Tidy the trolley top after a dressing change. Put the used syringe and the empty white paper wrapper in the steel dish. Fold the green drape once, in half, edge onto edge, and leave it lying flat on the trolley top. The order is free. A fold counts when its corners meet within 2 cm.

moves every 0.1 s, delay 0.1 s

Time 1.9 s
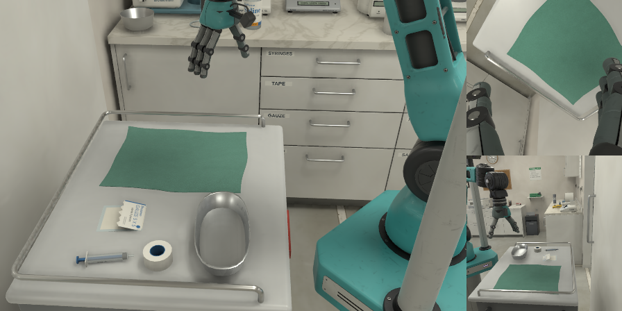C534 R494594470499600501426500433106t500436622i519562623m500562623r481562623

hold
R496504495500502500500t500503500i500496500m500496500r500496500
R489509487500505500500t500507500i500493500m500493500r500493500
R480515479500508500500t500510500i500490500m500490500r500490500
R474521472500511500500t500511499i500490499m500490499r500490499
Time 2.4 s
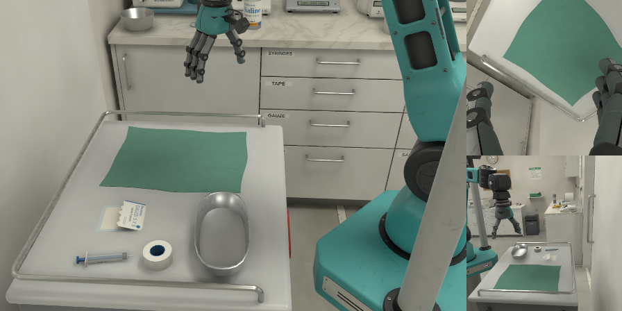C534 R491596468499600500424500435104t500439622i519559624m500559624r481559624

R470525467500513500500t500510499i500489499m500489499r500489499
R469526465500514500500t500508500i500489500m500489500r500489500
R468526465500514500500t500506500i500489500m500489500r500489500
R468526464500514500500t500505500i500489500m500489500r500489500
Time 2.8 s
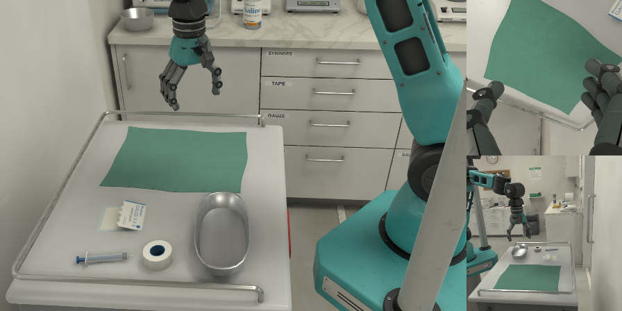C534 R478607453500600501412500453078t500451622i519544623m500544623r481544623

R469526465500513500500t500506500i500488500m500488500r500488500
R468526465500513500500t500508499i500489500m500489500r500489500
R469526466500514500500t500509499i500495500m500495500r500495500
R469528466500514501500t500510500i500496500m500496500r500496500
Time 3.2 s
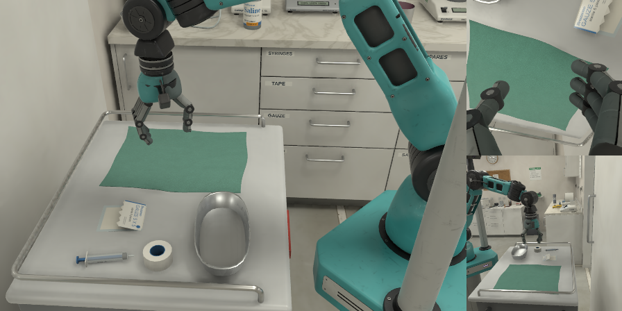C534 R464618438500600501404501471059t500457622i519531623m500531623r481531623

R470531467500514501500t500510500
R472532470499513500500t500501500
R477530475499511500500t500510499i500493499m500493499r500493499
R483525481500509500500t500502500i500499500m500499500r500499500
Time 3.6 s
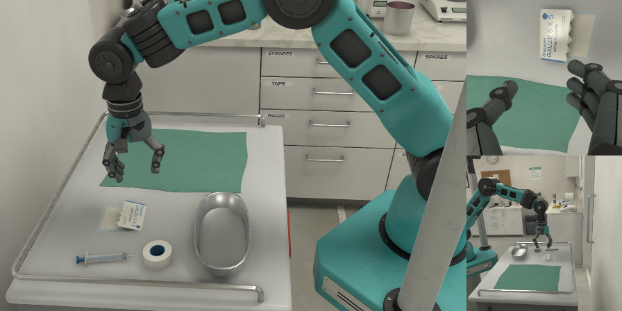C534 R452631424500600500400500490049t500465622i519529623m500529623r481529623

R490515488500506501500
R496506496t500502500
hold
hold
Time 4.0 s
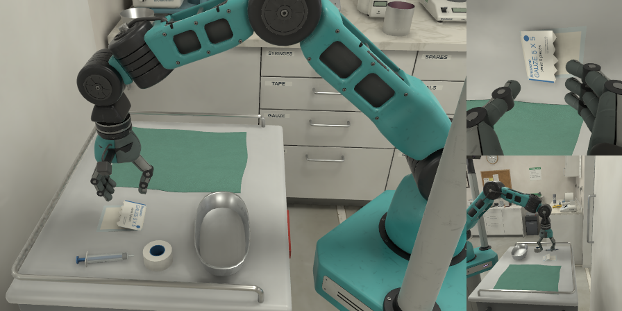C534 R449637420500600500400500498045t500468622i519528623m500528623r481528623

hold
hold
R500510499
R500520498
R500527498
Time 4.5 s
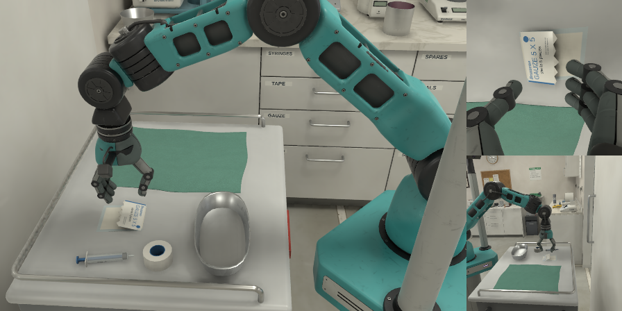C534 R449639420500600500400500497043t500470622i519528623m500528623r481528623

R500528498
R500526498
R500521498
R499512499
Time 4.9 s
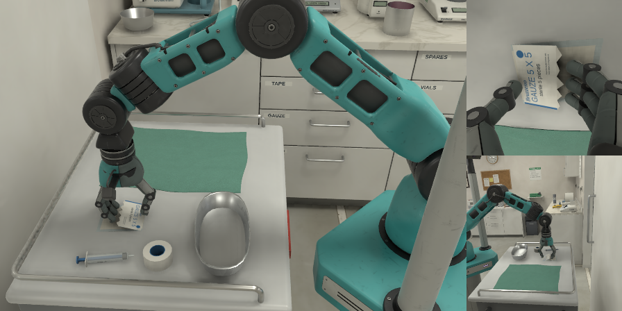C534 R448650419500600500400500497043t500470622i519528623m500528623r481528623

hold
Ri500502501m500502501r500502501
Ri500503501m500503501r500503501
hold
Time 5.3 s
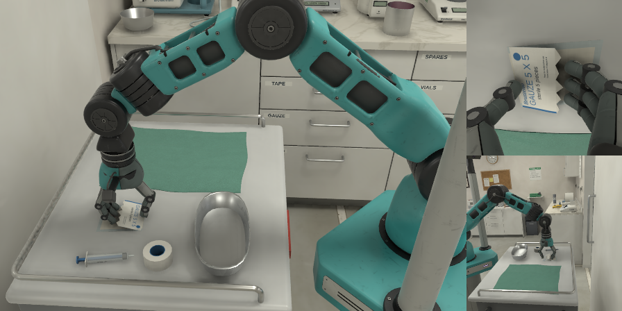C534 R448650419499600500400499497042t500469622i519527622m500527622r481527622

R501506499i500504501m500504501r500504501
R501504499
R501503499i500504501m500504501r500504501
R500502499i500504501m500504501r500504501
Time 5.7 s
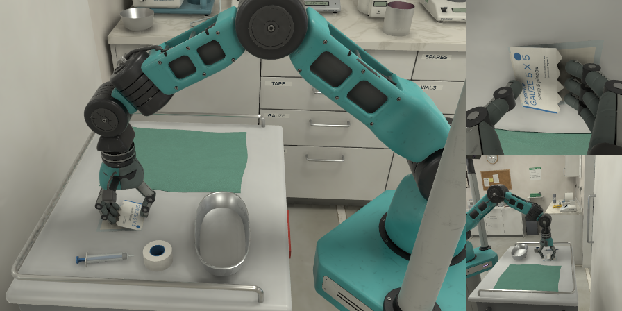C534 R448650419499600500400499498043t500470622i519527623m500527623r481528623

Ri500504501m500504501r500504501
Ri500504501m500504501r500504501
hold
hold
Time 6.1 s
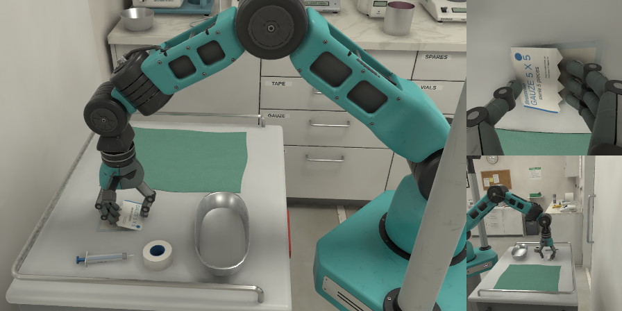C534 R448650419499600500400499497044t500470622i519529623m500529623r481529623

Rt500502500i500499500m500499500r500499500
Rt500505500i500495500m500495500r500495500
R500502500
Rt500505500i500495500m500495500r500495500
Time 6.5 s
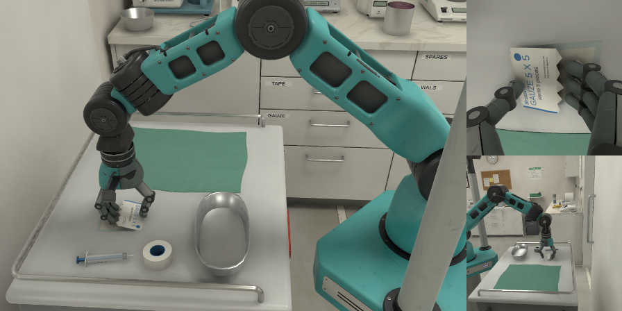C534 R448650419499600500400499497040t500472622i519527623m500527623r481527623

Rt500505500i500495500m500495500r500495500
Rt500505500i500495500m500495500r500495500
Rt500505500i500495500m500495500r500495500
Rt500505500i500495500m500495500r500495500
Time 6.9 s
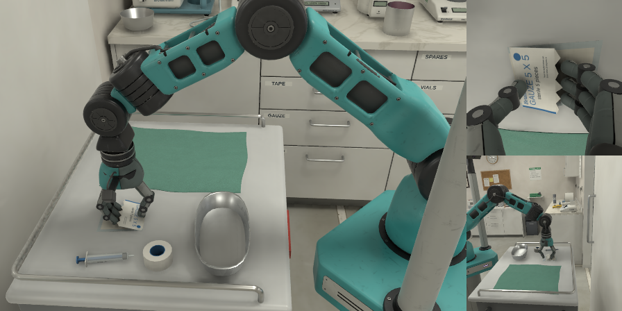C534 R448650419499600500400499497033t500475622i519522623m500522623r481523623

Rt500505500i500495500m500495500r500495500
Rt500506500i500495500m500501500r500501500
Ri500495500m500502500r500502500
Rt500506499i500495500
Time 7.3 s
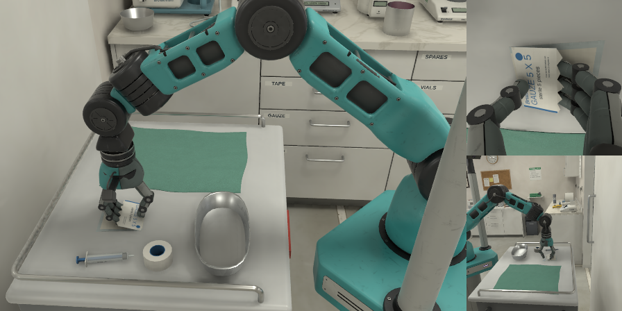C534 R448650419500600500400500497027t500477622i519517623m500519623r481520623

Rt500506499i500495500
Ri500499500
hold
hold
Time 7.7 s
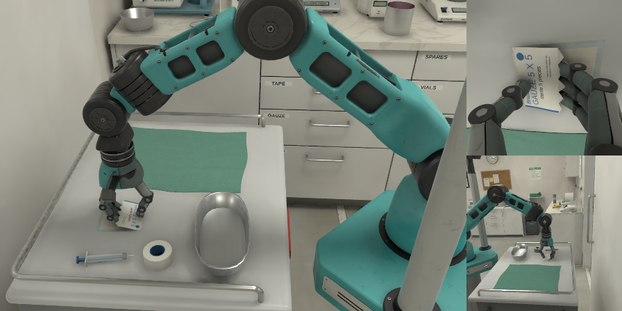C534 R448650419500600500400500497028t500478622i519516624m500521623r481521623

Rt500506500
hold
Rt500506500i500499500
Rt500507499
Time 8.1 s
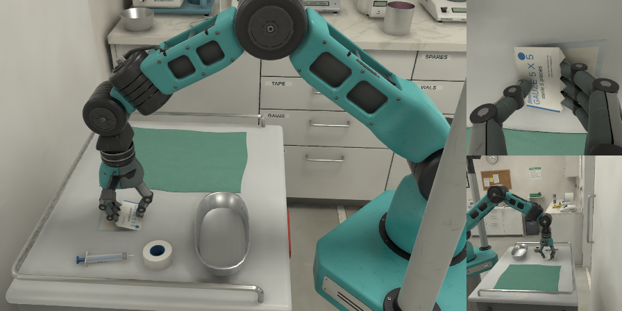C534 R449650419500600500400500497027t500479623i519517624m500521623r481522623

Rt500508499
hold
hold
Rt500508499
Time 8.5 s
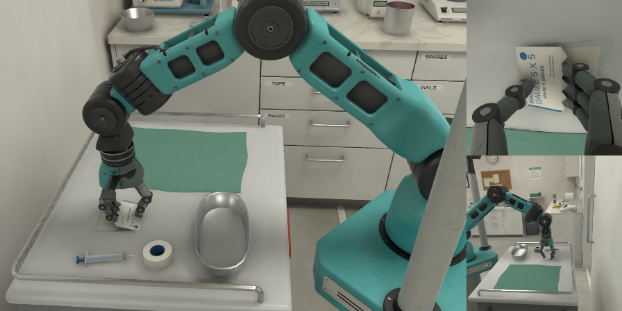C534 R449650419500600500400500497025t500481623i519518624m500521623r481522623

Ri500498499
Rt500508499
Rt500509499
Ri500498500
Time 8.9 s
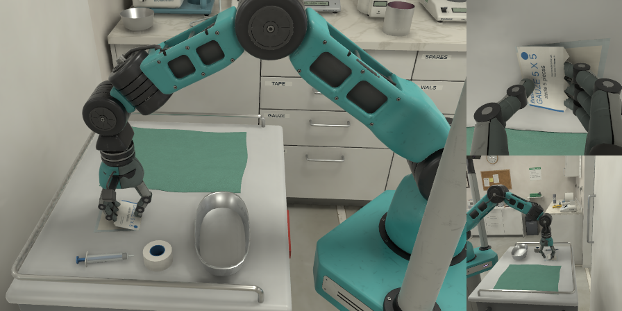C534 R449650419500600500400500497024t500482623i519519624m500521623r481522623

Rt500509499
Rt500510498
Ri500498499
Rt500511498
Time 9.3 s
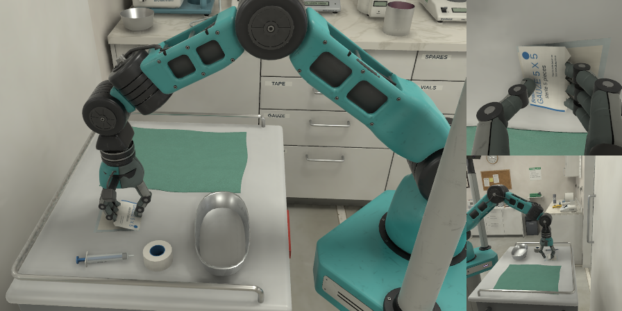C534 R449650419501600500400501497023t500483624i519519624m500522623r481522623

hold
hold
Rt500511498i500499500
Rt500511495i500497499m500498499r500498499
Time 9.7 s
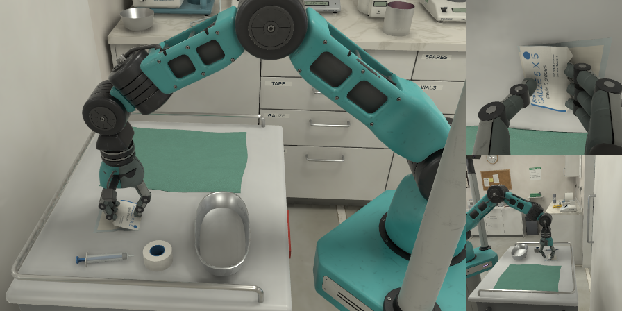C534 R449650419501600500400501497022t500485624i519520623m500522623r481522623

Rt500518492i500493498m500494499r500494499
Rt500524488i500489497m500490498r500490498
Rt500521489i500489497m500490498r500490498
hold
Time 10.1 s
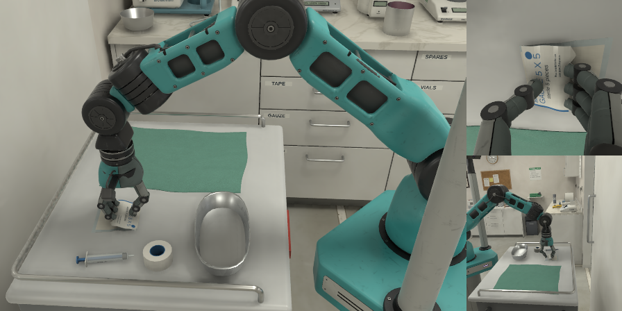C534 R448649419500600500400500497012t500492621i519519623m500519623r481520623

hold
R500496500500496500500t500515492
R500491500500491500500
R500483500500486500500
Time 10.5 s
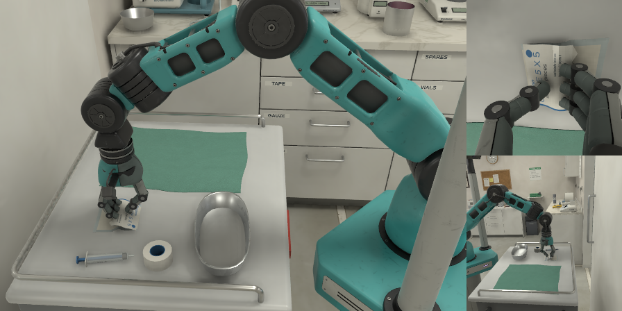C534 R448648419500600500400500493000t500500617i519515622m500515622r481515622

R500475500500483500500t500506497m500496498
R500469499500481501500t500507497i500493498m500494498r500495498
R501468499500480501500t500506498m500493498
R506470499500480500500i500493498r500494498
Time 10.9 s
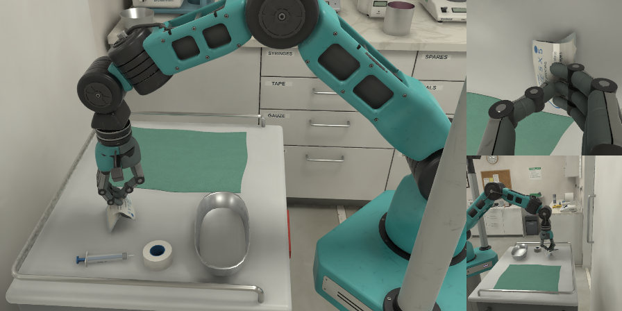C534 R449638419500600500405500469000t500504615i519513622m500514622r481514622

R511472499500480500500t500506497
R517477497500480500500t500507497i500492498r500493498
R523482496500481499500i500492497m500494498
R527488496500481499500
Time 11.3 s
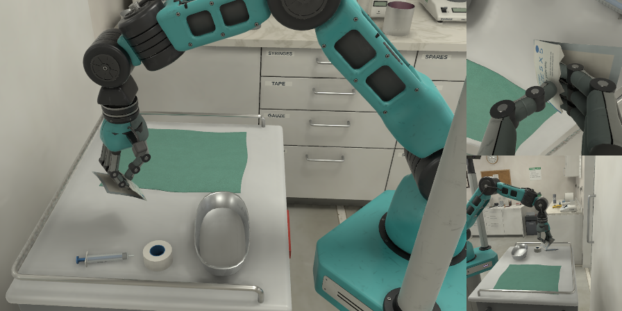C534 R454627418500600500418500442000t500505616i519513623m500514622r481514622

R529492496500481500500
R529496496500481500500
R530498495500480500500
R530498495499480500500t500508496i500491497m500493498r500492498
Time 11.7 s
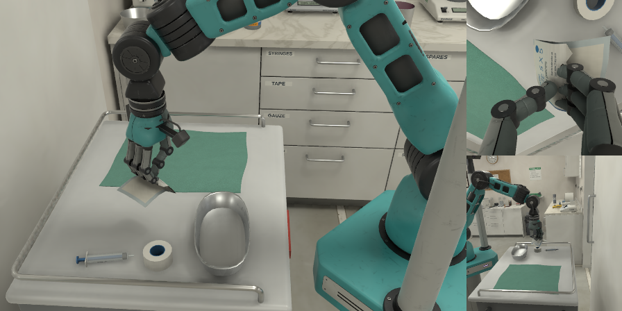C534 R466624416500600500438500422000t500505616i519513623m500514622r481514622

R531498495499480500500
R530499496500481499500
R531499496500481500500
R530500496500481500500
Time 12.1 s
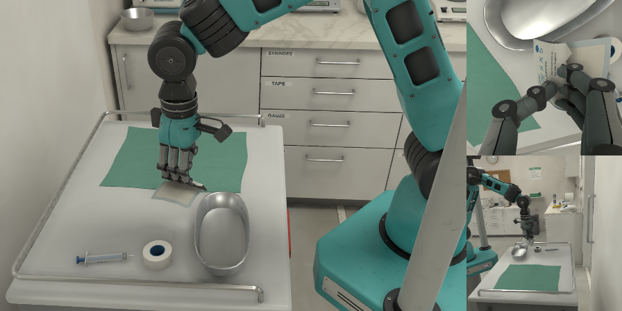C534 R479623414500600500463500407000t500505617i519513623m500514623r481514623

R530503496500480500500t500508495i500490496m500492497r500491496
R526509496500481499500
R522514496500482499500
R513516497500486500500
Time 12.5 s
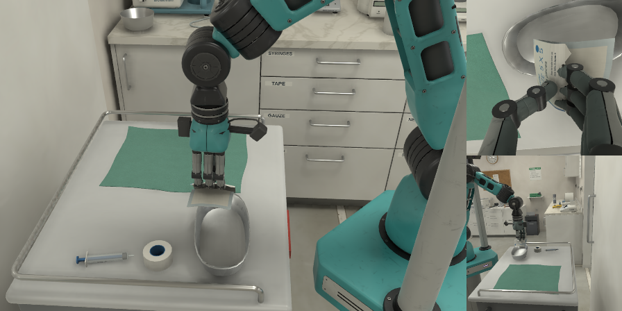C534 R491626413500600500491500400000t500505617i519513623m500514623r481514623

R506514499500490500500
R502509500500494500500
hold
hold
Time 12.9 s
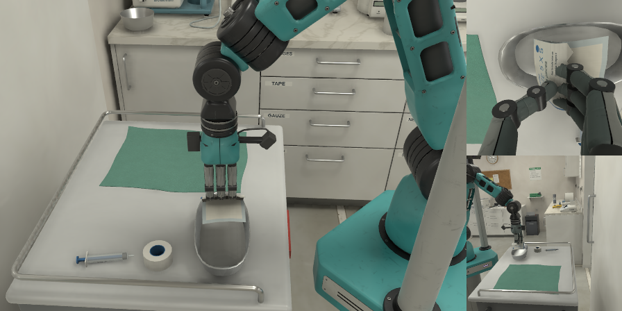C534 R494631412500600500504500400000t500505617i519513623m500514623r481514623

hold
R499508500
R499516500
R500521500
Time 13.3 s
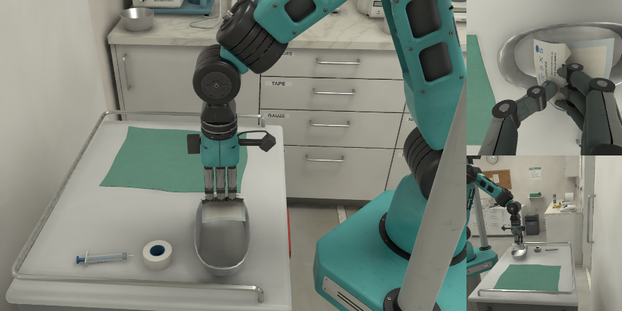C534 R494633412500600500504500400000t500505617i519513623m500514623r481514623

R501522500
R500521500
R500517499
R501510499
